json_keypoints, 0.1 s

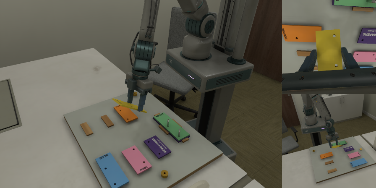R 494 207 127, 20 6 -98, -29 96 0, 57. Base. Camera 754 865 645, -33 -77 -55, -92 40 0
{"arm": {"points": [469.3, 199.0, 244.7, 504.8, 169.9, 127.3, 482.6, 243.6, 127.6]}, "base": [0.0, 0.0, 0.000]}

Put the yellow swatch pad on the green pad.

{"arm": {"points": [438.9, 212.0, 246.3, 456.2, 199.8, 123.3, 464.6, 266.9, 137.2]}, "base": [-0.2, 0.0, -0.001]}
